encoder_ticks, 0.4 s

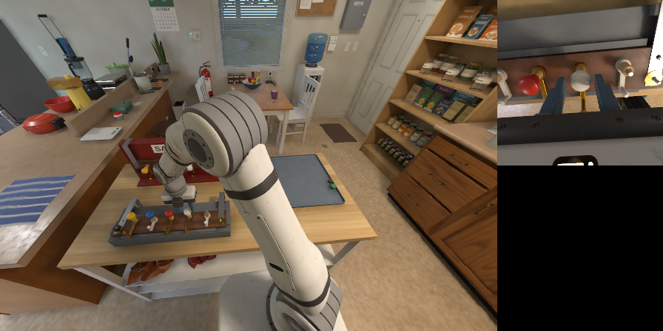R joints -45 27 110 0 43 47, 411 349 138, 0 0 -100, -3 -100 0, 39. Torso joints 554. Base. Camera 6 141 731, 73 -9 -68, -12 -99 0
1538,2350,3300,2047,2539,2578,39,554,0,0,2048

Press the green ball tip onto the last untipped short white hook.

1587,2299,3344,2048,2545,2472,39,554,0,0,2048
